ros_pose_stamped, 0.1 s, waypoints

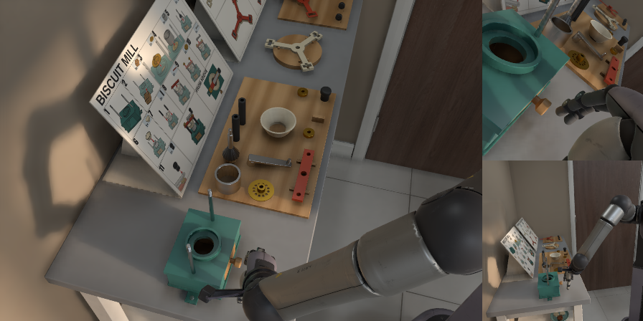R 469 -342 53, 16 -18 -97, -73 -69 0, 61, tips 13 3 105, 19 77 106, 5 77 106, -8 34 55. Base. Camera 668 -31 893, -32 -52 -79, -85 53 -1
pose: {position: {x: 0.4690, y: -0.3423, z: 0.0529}, orientation: {x: 0.912, y: -0.392, z: 0.111, w: 0.049}}
gripper: {position: 0.0615}
thumb: {thumb_x: 0.0129, thumb_y: 0.0029, thumb_z: 0.1052}
index: {index_x: 0.0194, index_y: 0.0767, index_z: 0.1065}
middle: {middle_x: 0.0051, middle_y: 0.0773, middle_z: 0.1057}
ring: {ring_x: -0.0084, ring_y: 0.0340, ring_z: 0.0553}
base: {forward: 0.0000, left: 0.0000, turn_left: 0.000}

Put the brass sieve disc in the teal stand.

pose: {position: {x: 0.3931, y: -0.4133, z: 0.0794}, orientation: {x: 0.965, y: -0.250, z: 0.065, w: 0.044}}
gripper: {position: 0.0432}
thumb: {thumb_x: 0.0130, thumb_y: 0.0096, thumb_z: 0.1049}
index: {index_x: 0.0195, index_y: 0.0657, index_z: 0.1058}
middle: {middle_x: 0.0051, middle_y: 0.0669, middle_z: 0.1057}
ring: {ring_x: -0.0084, ring_y: 0.0338, ring_z: 0.0550}
base: {forward: 0.0002, left: 0.0003, turn_left: 0.001}
